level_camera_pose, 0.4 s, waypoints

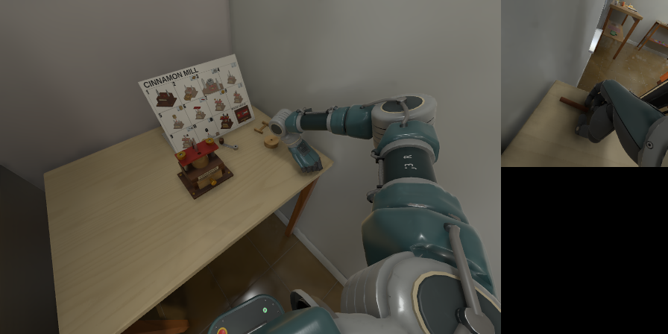R 233 558 470, 28 94 21, 60 0 -80, 11, tips 18 28 106, 17 66 107, 6 43 74, -10 40 66, -22 39 60. Base. Camera 554, 0 77 64, 100 0 0
R558639367528594521560500420011t500500500i500500500m500500500r500500500l500500500 B500500500

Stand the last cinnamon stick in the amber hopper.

R558639367528594521560500420005t500505500i501496500
